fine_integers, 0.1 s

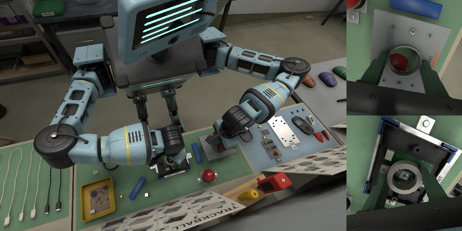R 442 -37 39, 0 0 -100, -82 -57 0, 55. L 444 175 68, -2 -3 -100, -100 1 2, 57. Base. Camera 639 -105 727, -50 17 -85, 29 96 3
44177,-3691,3878,27797,-14621,-36,5453,44398,17450,6797,21897,-22101,102,5687,0,0,0

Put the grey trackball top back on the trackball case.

44177,-3696,3044,27806,-14627,-29,4287,44403,17446,6823,21895,-22100,103,4479,17,19,3
